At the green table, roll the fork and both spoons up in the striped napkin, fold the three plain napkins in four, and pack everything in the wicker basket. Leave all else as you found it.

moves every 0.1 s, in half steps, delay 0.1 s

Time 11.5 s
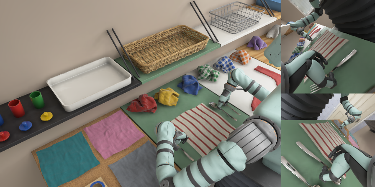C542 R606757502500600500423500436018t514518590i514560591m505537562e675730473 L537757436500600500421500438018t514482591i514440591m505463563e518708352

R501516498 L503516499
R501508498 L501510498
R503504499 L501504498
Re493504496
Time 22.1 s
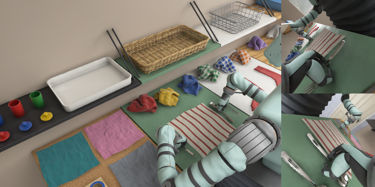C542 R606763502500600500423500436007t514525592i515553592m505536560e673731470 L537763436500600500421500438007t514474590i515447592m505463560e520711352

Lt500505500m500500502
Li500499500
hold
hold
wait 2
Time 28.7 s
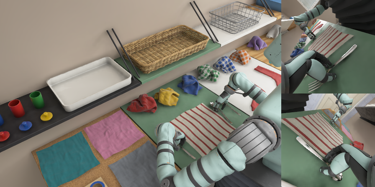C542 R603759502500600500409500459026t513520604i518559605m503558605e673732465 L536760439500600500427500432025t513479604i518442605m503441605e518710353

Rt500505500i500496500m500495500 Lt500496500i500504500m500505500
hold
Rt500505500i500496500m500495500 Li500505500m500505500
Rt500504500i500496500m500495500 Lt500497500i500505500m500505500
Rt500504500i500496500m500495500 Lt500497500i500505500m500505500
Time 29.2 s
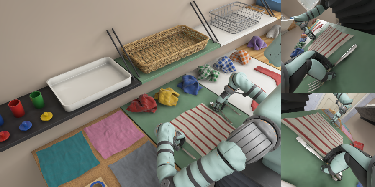C542 R603759502500600500409500459016t513525604i518555605m503553605e673732465 L536760439500600500427500432017t513476604i518446605m503446605e518710353

Rt500504500i500495500m500495500 Lt500497500i500505500m500505500
Rt500504500i500495500m500495500 Lt500496500i500505500m500505500
Rt500504500i500495500m500495500 Lt500496500i500505500m500505500
Rt500504500i500495500m500495500 Lt500496500i500505500m500505500
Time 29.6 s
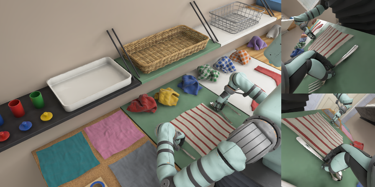C542 R603759502500600500409500459006t513530604i518549605m503547605e673732465 L536760439500600500427500432007t513472604i518452605m503452605e518710353

Rt500504500i500495500m500495500 Lt500496500i500506500m500505500
Rt500505500i500495500m500499500 Lt500494498i500504498m500502499
Rt500504499i500497499m500499499 Lt501487495i499508496m500503497
Rt501511495i499493496m501497497 Lt502481492i499511494m500504496
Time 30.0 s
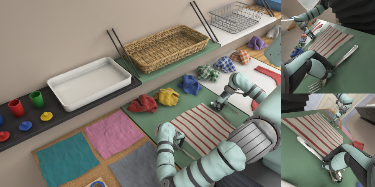C542 R603759502500600500409500459000t513532605i518545606m503544606e673732465 L536760439500600500427500432002t513470605i518456606m503455606e518710353

Rt502517492i499489494m501494496 Lt502484493i499509495
Rt502516492 Li499509496m501504499
Rt502514494i499490496m500495498 Lt502492497i499507497m501502500
Lt502497500i500504499m500500501
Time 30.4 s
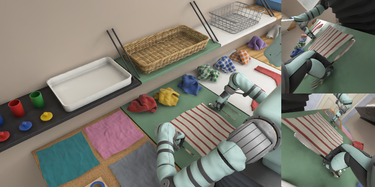C542 R603759502500600500409500459000t512538602i517543604m504541604e673732465 L536760439500600500427500432000t512463602i517457604m504458604e518710353

hold
Lt501495499i499505498m500501500
Lt501494498i499506498m500502499
Rt503514494
hold
Li499507498
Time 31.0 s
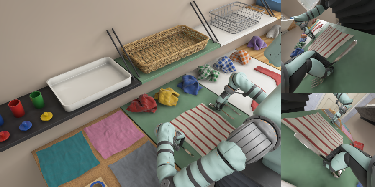C542 R603759502500600500409500459000t512537603i516543605m504541604e673732465 L536760439500600500427500432000t512464603i518458605m503458604e518710353

R501494498 L501494498
R501490498 L503490499
R501486498 L503486499t502493498i500507497m500502500
R500482500 L501480498
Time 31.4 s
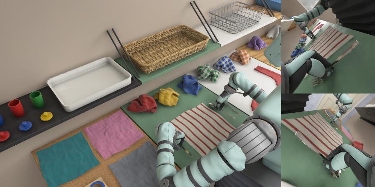C542 R603758502500600500409500459000t512537603i516543605m504541604e673732466 L536759439500600500427500432000t512465603i517458605m503458604e518709353

R500478500 L501476498t502492497
R501478498e498500506 L501476498t502490496i499507497m500503499
R501480498 L501480498t502493498i499506498m500502499
R501484498 L501484498t501495498i499505498
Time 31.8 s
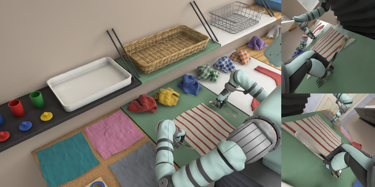C542 R603754502500600500409500459000t512537603i516543605m504541604e673732467 L536755439500600500427500432000t512464603i518459605m503459605e517707353

R501490498 L502488501
R503494499
L501496498
hold
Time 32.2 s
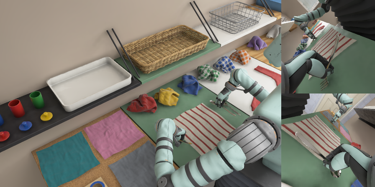C542 R603752502500600500409500459000t512537603i516543605m504541604e674731469 L536753439500600500427500432000t512465603i518459605m503459604e516706353

hold
R498496496
R496496492502500501500
R492494490
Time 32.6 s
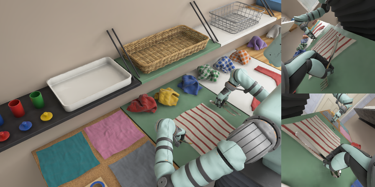C542 R602752502500600500409500459000t512537603i516543605m504541604e674732468 L536753439500600500427500432000t512465603i518459605m503460604e516706353

R488492485504500501500 L503498499
R484492480504498501500 L503500499
R481494478503498502500 L501500498
R481496478503498502500e482506483 L501500498
